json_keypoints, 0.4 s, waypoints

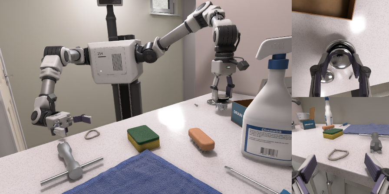R 706 118 26, 31 95 1, 95 -31 0, 96. L 485 606 74, 0 -1 -100, 43 -90 1, 48. Camera 1187 478 262, -94 -23 -26, -22 97 -6
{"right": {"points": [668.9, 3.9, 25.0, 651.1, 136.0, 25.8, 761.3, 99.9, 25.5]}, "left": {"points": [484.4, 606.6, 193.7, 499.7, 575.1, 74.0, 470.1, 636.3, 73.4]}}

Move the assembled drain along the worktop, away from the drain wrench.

{"right": {"points": [669.3, 4.6, 24.6, 651.5, 136.6, 25.4, 761.7, 100.6, 25.1]}, "left": {"points": [480.2, 648.4, 182.2, 493.2, 621.9, 62.2, 467.7, 674.8, 62.1]}}
